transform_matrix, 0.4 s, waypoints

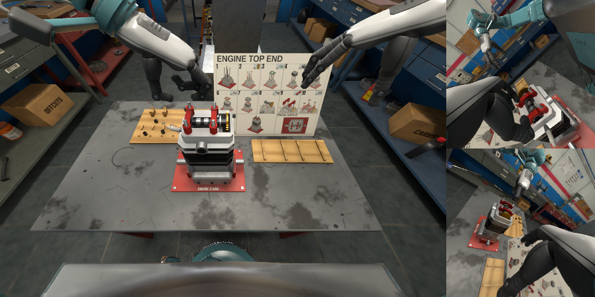R 431 -216 329, 0 0 -100, 50 87 0, 96, tips 16 -12 123, 21 105 124, 4 106 126. L 433 81 302, 0 -2 -100, -3 100 -2, 20, tips 17 -22 106, 17 -71 107, 6 -43 74. Base. Head 0 55. Camera 181 0 494, 57 0 -82, 0 -100 0
right matrix: -0.865 0.502 -0.001 0.431 0.502 0.865 -0.001 -0.216 0.001 -0.001 -1.000 0.329; gripper: 0.096; thumb: 0.016 -0.012 0.123; index: 0.021 0.105 0.124; middle: 0.004 0.106 0.126
left matrix: -0.999 -0.034 0.005 0.433 -0.034 0.999 -0.018 0.081 -0.004 -0.018 -1.000 0.302; gripper: 0.020; thumb: 0.017 -0.022 0.106; index: 0.017 -0.071 0.107; middle: 0.006 -0.043 0.074
base: 0.000 0.000 0.000
head: 0.001 0.959

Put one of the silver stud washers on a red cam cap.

right thumb: 0.016 -0.013 0.123; index: 0.021 0.106 0.124; middle: 0.004 0.107 0.126
left gripper: 0.014; thumb: 0.017 -0.025 0.106; index: 0.017 -0.067 0.108; middle: 0.006 -0.043 0.075
head: -0.001 0.960
